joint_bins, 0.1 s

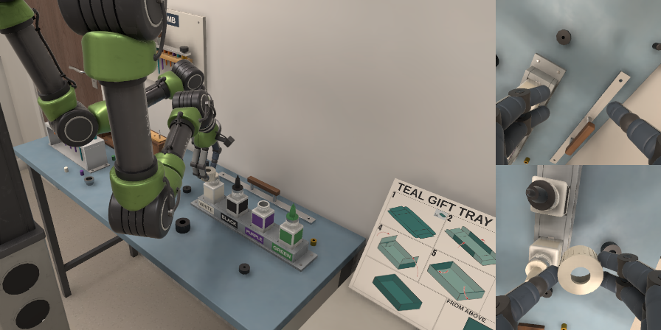R joints -33 -5 114 -12 -71 -162, 438 -16 182, 0 0 -100, -96 -26 0, 36, tips 0 -26 145, 12 27 147, -12 26 147. L joints -11 9 99 -15 -76 -142, 561 133 181, -4 -15 -99, 90 42 -10, 57, tips 0 38 146, 12 -36 147, -12 -36 147. Torso joints 816. Base. Camera -260 -781 804, 65 57 -50, 67 -74 3

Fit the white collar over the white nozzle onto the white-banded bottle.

128 137 122 130 126 125 43 128 128 128 128 128 128 128 128 128 139 131 122 132 132 126 116 128 128 128 128 128 128 128 128 128 128 128 128 128
